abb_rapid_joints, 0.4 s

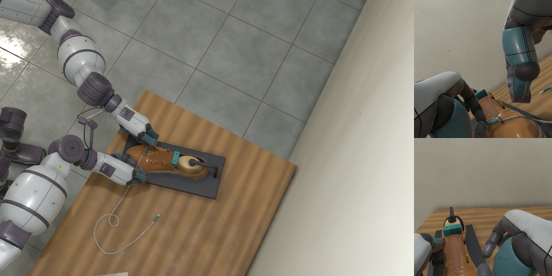R joints 104 49 -100 125 16 -75 136, 712 -94 92, 39 40 -83, 82 -56 11, 3, tips 24 41 133, 27 75 135, 9 55 92. L joints 51 27 -41 119 2 -55 38, 728 -9 77, 50 -21 -84, -79 29 -54, 0, tips 24 -49 133, 28 -66 136, 9 -56 79. Torso joints 432. Base. Camera 935 -516 1613, -2 35 -94, 98 19 5
T_ROB_R: MoveAbsJ [104.1,49.0,-99.6,125.0,16.3,-75.4,135.8], vmax, fine, tool0;
T_ROB_R: g_MoveTo 3.2;
T_ROB_R: Set_thumb [24.4,41.2,133.3];
T_ROB_R: Set_index [26.8,74.9,135.0];
T_ROB_R: Set_middle [8.7,54.7,92.5];
T_ROB_L: MoveAbsJ [51.0,27.3,-40.9,119.0,1.7,-54.7,37.7], vmax, fine, tool0;
T_ROB_L: g_MoveTo 0.0;
T_ROB_L: Set_thumb [24.4,-48.6,133.0];
T_ROB_L: Set_index [28.1,-65.6,135.8];
T_ROB_L: Set_middle [9.0,-56.3,78.5];
Set_torso [431.5];
Set_base [0.0,0.0,0.0];

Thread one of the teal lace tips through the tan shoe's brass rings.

T_ROB_R: Set_thumb [24.2,40.8,133.0];
T_ROB_R: Set_index [26.9,74.9,135.0];
T_ROB_R: Set_middle [8.7,54.6,92.2];
T_ROB_L: MoveAbsJ [54.0,26.1,-40.9,118.6,5.8,-63.3,37.5], vmax, fine, tool0;
T_ROB_L: Set_thumb [25.4,-53.5,130.7];
T_ROB_L: Set_index [28.6,-60.2,132.9];
T_ROB_L: Set_middle [9.0,-56.4,78.4];
Set_base [0.0,-0.1,0.0];
